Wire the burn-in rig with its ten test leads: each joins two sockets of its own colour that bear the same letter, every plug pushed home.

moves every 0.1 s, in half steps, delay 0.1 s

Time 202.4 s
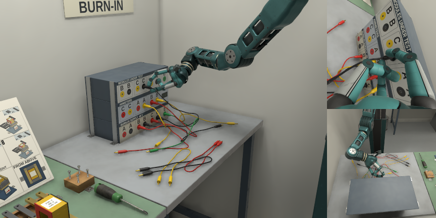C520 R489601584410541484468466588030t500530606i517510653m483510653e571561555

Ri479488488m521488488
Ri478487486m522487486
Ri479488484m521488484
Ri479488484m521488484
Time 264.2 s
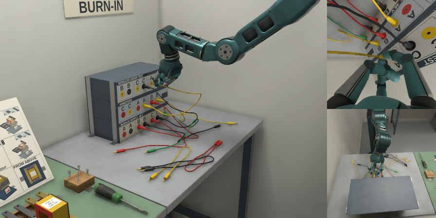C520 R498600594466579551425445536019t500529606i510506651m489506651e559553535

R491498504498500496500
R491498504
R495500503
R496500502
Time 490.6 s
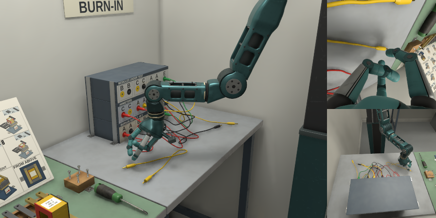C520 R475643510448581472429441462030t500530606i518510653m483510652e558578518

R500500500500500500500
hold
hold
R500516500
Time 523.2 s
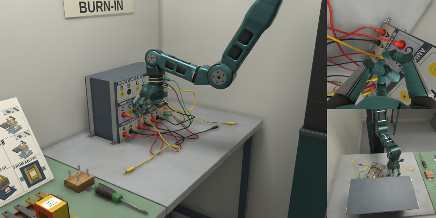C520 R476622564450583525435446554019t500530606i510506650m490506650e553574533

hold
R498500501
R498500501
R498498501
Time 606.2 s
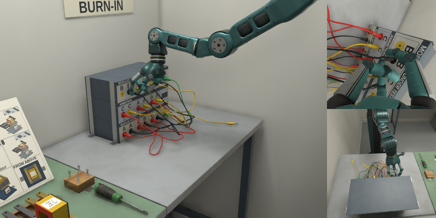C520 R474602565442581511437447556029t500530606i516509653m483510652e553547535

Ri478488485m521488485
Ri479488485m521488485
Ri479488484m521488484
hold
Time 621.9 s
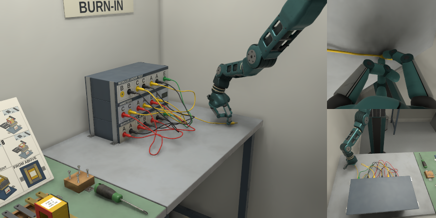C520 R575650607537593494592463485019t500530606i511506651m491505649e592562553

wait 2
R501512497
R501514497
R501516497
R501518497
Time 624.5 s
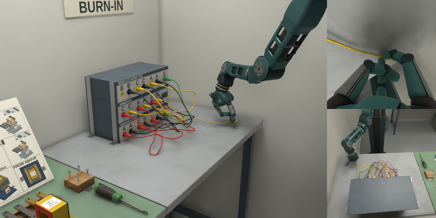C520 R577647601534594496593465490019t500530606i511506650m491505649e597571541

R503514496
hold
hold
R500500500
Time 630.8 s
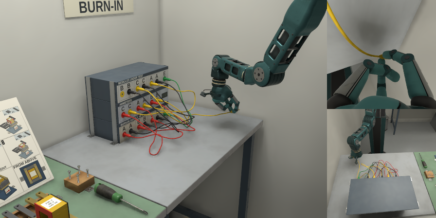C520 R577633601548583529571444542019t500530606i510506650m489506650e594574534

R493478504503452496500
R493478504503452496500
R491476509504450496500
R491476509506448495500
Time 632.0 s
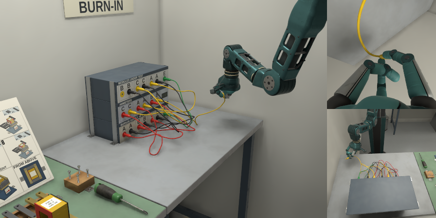C520 R569618608493573568492432573019t500529606i510506650m490506650e601579525

R481476516511450504500
R479476515511452504500
R474476515509452504500
R473474518510452506500
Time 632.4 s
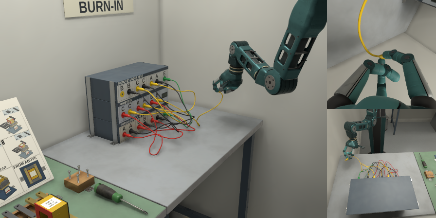C520 R565612612466568565468427560019t500530606i510506650m490506650e603579526

R471474519508452507500
R466472517508452507500
R458468519506450508500
R449466519505450506500
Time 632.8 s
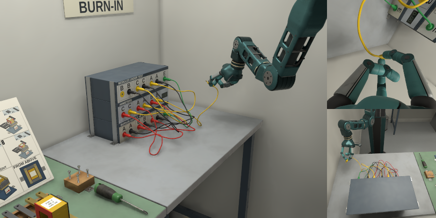C520 R557606615441562552454421541019t500530606i510506650m490506650e603576533

R441464516505450506500
R440466510504454507500
R462478504501472506500
R487492500
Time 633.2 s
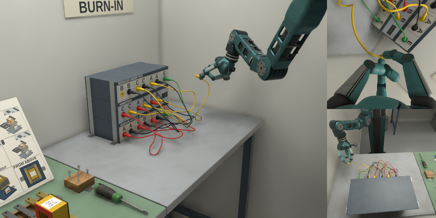C520 R545598618422556528447417519019t500530606i510506650m490506650e599570545

hold
R502498499502500499500
hold
R500502500500500500500
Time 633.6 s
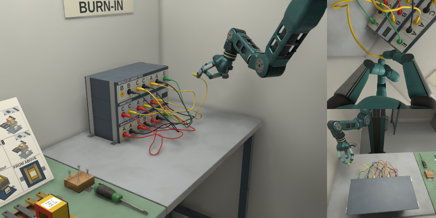C520 R543597618421555525447417516019t500530606i510506650m490506650e599569546

R500500504500496500500
R495488525505478497500
R491476545511460495500
R487474549513454494500
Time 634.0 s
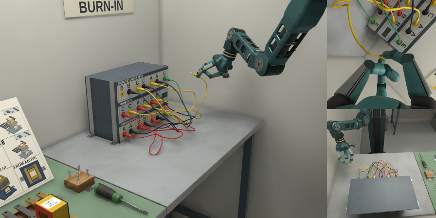C520 R542596620419556520445417511019t500529606i510506650m490506650e598566549

R481476543515454495500
R475476535520454495500
R471476526525456492500
R463478516528458493500
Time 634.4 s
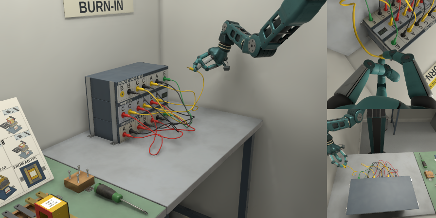C520 R538591629418558498444420481019t500530606i510506650m490506650e594551564

R458480505527462495500
R448486481516470496500
R439492454504478498500
R439496437495486498500
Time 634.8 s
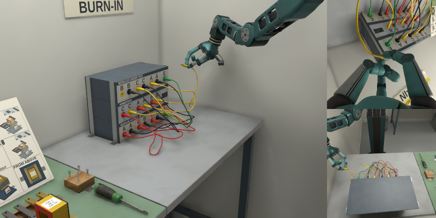C520 R529587629423562485450427452019t500530606i510506650m490506650e588543568

R443498430490492498500
R445500427486498498500
R448506423482500500500
R452508421480504501500
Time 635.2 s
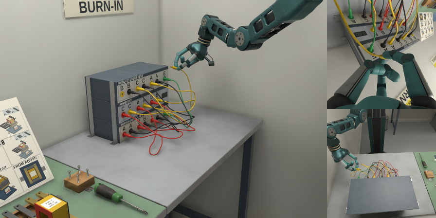C520 R516587614426562476452425454019t500530606i510506650m490506650e581547562

R454510422478506500500
R454510422478508500500
R454510422479510499500
R456512421483512497500
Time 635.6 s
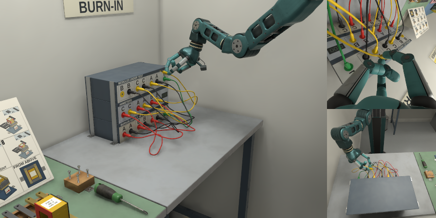C520 R506588597424558470451419468019t500530606i510506650m490506650e577553555

R455510420484514499500
R457508419485516501500
R461508423487518500500
R476506452493512499500
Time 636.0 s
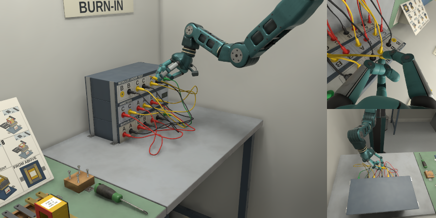C520 R496591579422555471447417484019t500529606i510506650m489506650e574560545

R492502484497504499500
hold
hold
hold
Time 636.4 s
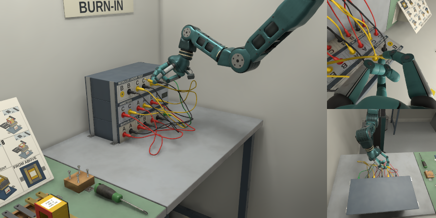C520 R492591573420555474446416490019t500530606i510506650m489506650e574562541

hold
hold
R484504463496512500500
R466508428490524498500
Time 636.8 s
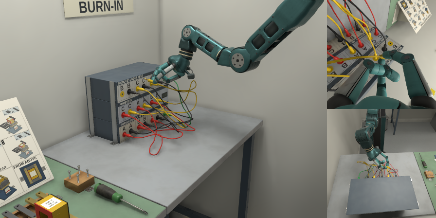C520 R493591573420555474446416490019t500530606i510506650m489506650e574562541

R461510412489532496500
R461510414492536497500
R464512424495542494500
R465512439496546488500
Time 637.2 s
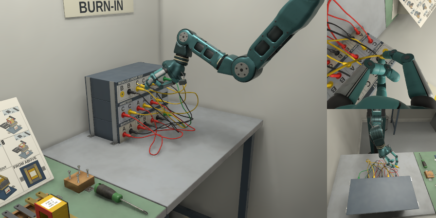C520 R485594557417555489444417508019t500530606i510506650m489506650e574568528

R469510460496544482500
R470510477492542475500
R474510497489538470500
R476510514486534467500
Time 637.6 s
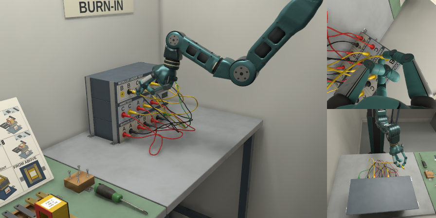C520 R478596547426566513440426530019t500530606i510506650m489506650e567567520

R474508524485528470500
R471508530485520474500
R472506530487516478500
R485502519
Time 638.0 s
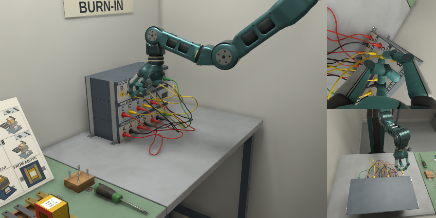C520 R472599552446582519434445551019t500529606i510506650m489506650e552552525

R498500505498502496500
hold
hold
hold
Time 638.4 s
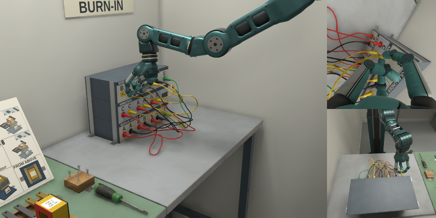C520 R471599554452586519433450555019t500530606i510506650m489506650e547545528

hold
R498502501
hold
hold
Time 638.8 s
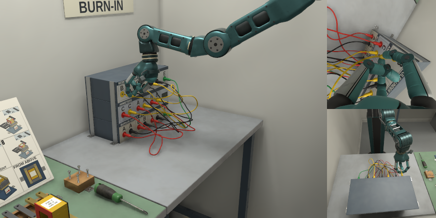C520 R471599554452586519433450555019t500530606i510506650m489506650e547545528

hold
R498500501
R496500502
R495500503
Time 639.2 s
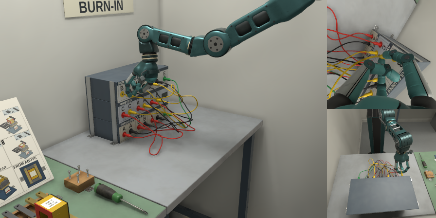C520 R471599554452586519433450555019t500530606i510506650m489506650e547545528

R495500503
hold
hold
hold
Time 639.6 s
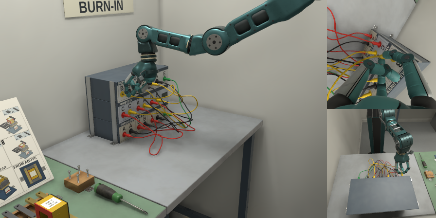C520 R470599555452586519433450555019t500530606i510506650m489506650e546544528

hold
R501500502
hold
R499498503
hold
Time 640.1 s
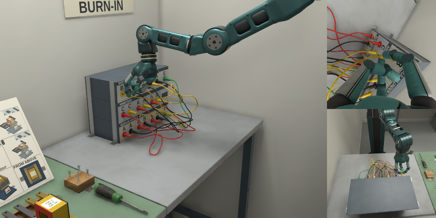C520 R470600555452586519433450555019t500530606i510506650m489506650e547544528

hold
hold
R498500501
R496500502
R495500503
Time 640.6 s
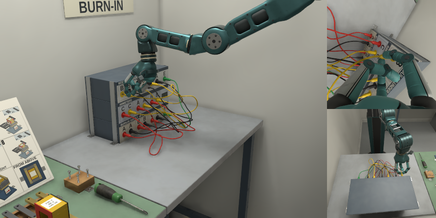C520 R469599555452586519433450555019t500530606i510506650m489506650e546543528

hold
hold
hold
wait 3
R500498500
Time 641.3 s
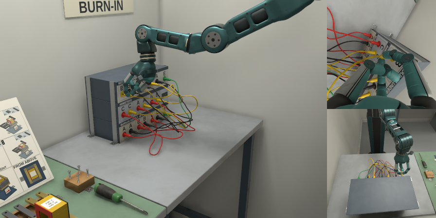C520 R469599556452586519433450555019t500530606i510506650m489506650e546542529

hold
hold
R496500502
R496500504
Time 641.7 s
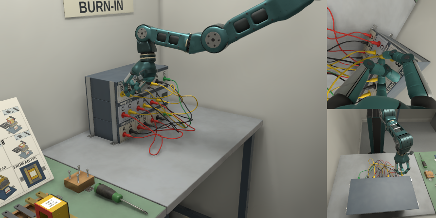C520 R469599556452586519433450555019t500530606i510506650m489506650e546542529

hold
R498500501
hold
hold
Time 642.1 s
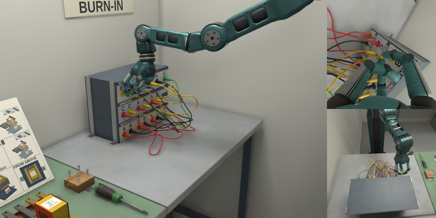C520 R468599556452586519433450555019t500530606i510506650m489506650e545541529

R496500502
R495500503
hold
R496498502
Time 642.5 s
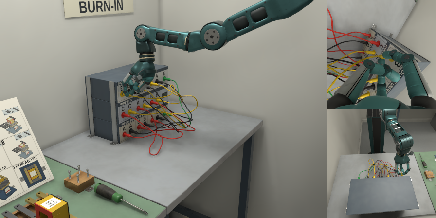C520 R468599556452586519433450555019t500530606i510506650m490506650e544540529

hold
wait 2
R498500501
hold
R495500503
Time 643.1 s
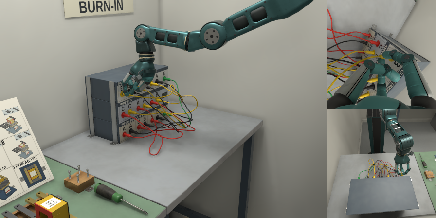C520 R468599556452586519433450555019t500530606i510506650m490506650e544539530

R494500505
hold
R496500502
hold
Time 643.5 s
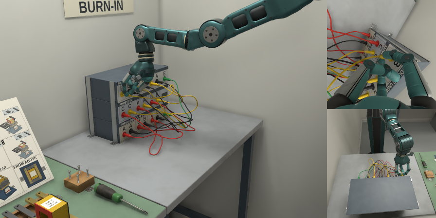C520 R467599557452586519433450555019t500530606i510506650m489506650e544538530

hold
Ri511506499m489506499
Ri511506498m489506498
Ri511506498m489506498
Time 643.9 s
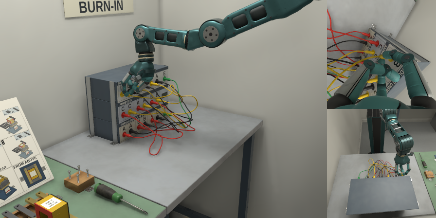C520 R467599557452586519433450555020t500529606i511506649m489506649e543538530

Ri506504502m494503502
Ri500500504m500500504
Ri497498504m503498504
hold
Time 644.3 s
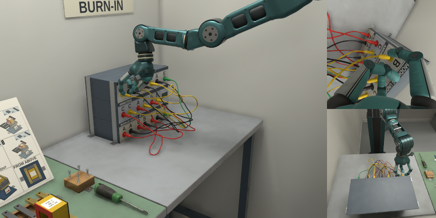C520 R467599557452586519433450555036t500530606i521512650m479512650e543537530

Ri497498501
hold
hold
R505504497507502505500
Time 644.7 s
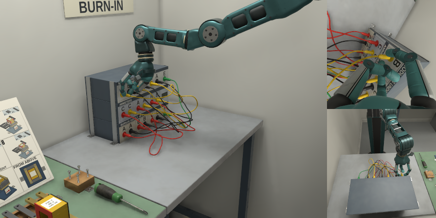C520 R467599557452586519433450555030t500530606i517510652m482510652e543537530

R510508493515502513500
R513510489519502515500
R513506489518502513500
R508504494511502508500
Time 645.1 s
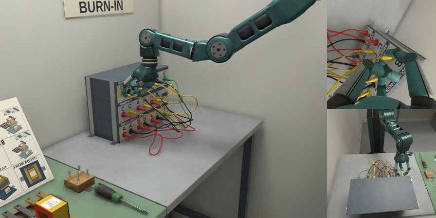C520 R469601556445579528438439550030t500530606i517510652m482510652e550549525

hold
hold
hold
Ri491495500m509495500
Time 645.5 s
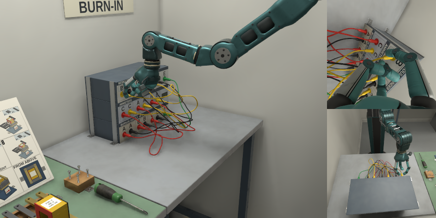C520 R469601555444576531440436548030t500530606i517510652m482510652e552554523

Ri478488487m521488488
Ri478487485m522487486
Ri479488484m521488484
Ri479488484m521488484
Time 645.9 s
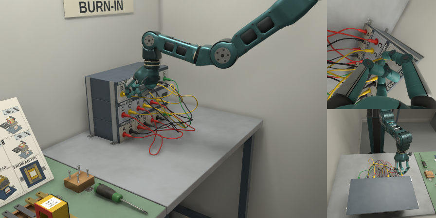C520 R469601556444576531440436548017t500530606i508505649m490506649e552554523

hold
hold
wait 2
R492498506
R482496513
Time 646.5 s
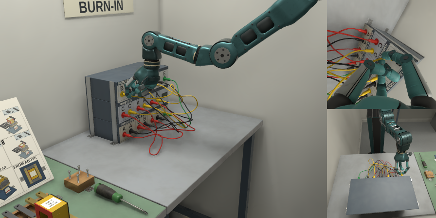C520 R469601556444577531440436549017t500530606i508505649m491505649e552554523

R478492518
R478494518
R479494517
R479494517
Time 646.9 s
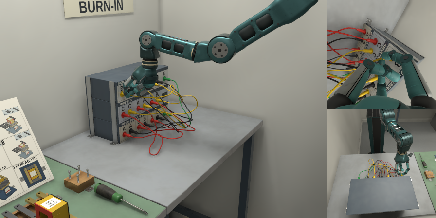C520 R467601557445578530439438549016t500530606i508504649m491505649e549549525

hold
hold
hold
R476492519
R473492522
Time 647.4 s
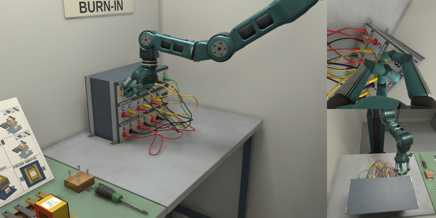C520 R467601557445578530439438549016t500530606i508504649m491505649e549549525

R473492522
hold
hold
R483494515
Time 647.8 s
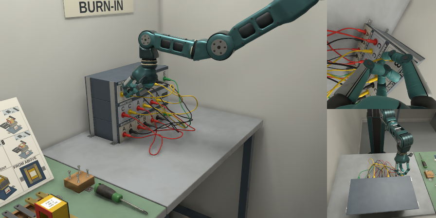C520 R467601557445578530438438549016t500530606i508504648m491505649e548548525

R491496509
R497498504
R503498501
R503498501
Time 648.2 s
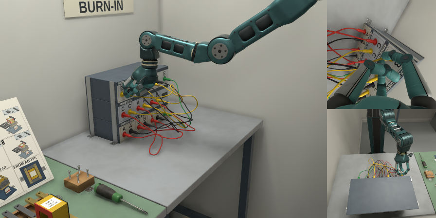C520 R467601556444577531440437549016t500529606i508504648m491505649e550551524

R503498501
hold
hold
Ri510506498m489506498
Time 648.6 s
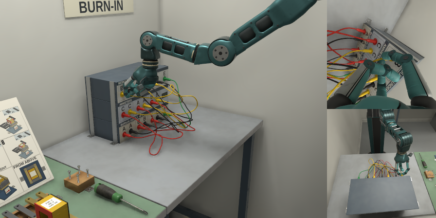C520 R468601556444577531440436549016t500530606i508504649m491505649e551552524

hold
Ri511506498m489506498
Ri510506502m492505502
Ri503502504m499501504
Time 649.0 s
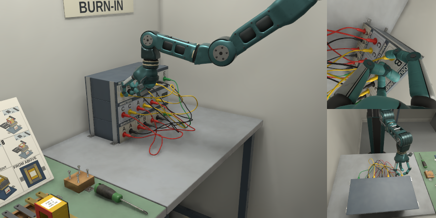C520 R468601557444577531440436549030t500530606i516509646m482510646e551552524

Ri498499504m503498504
Ri496498503m504498503
Ri497498502m503498502
hold
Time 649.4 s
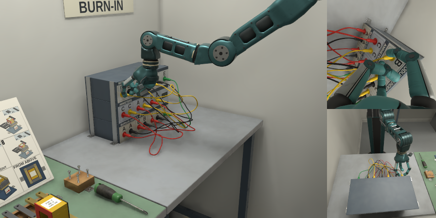C520 R468601556444577531440436548031t500530606i518510651m482511651e551552524

hold
hold
R510482484508502512500
R523464466516502523500
R536468446519506529500
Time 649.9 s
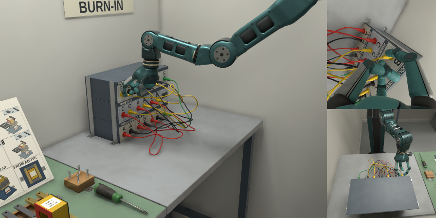C520 R468599555441574533443433547030t500530606i517510652m483510652e553555522

R544482431519510529500
R548494422514512524500
R547500416508514516500
R541512412503514510500
